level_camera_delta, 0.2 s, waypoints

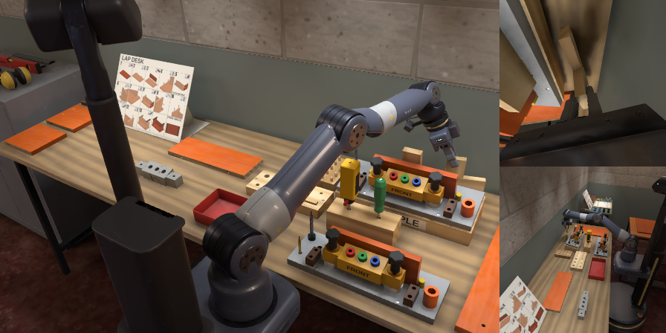R 525 766 1122, 43 89 -17, 37 0 93, 18. Base. Camera 899, -5 55 84, 100 9 0

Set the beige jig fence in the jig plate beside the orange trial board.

R500467500500501500493 B500500500
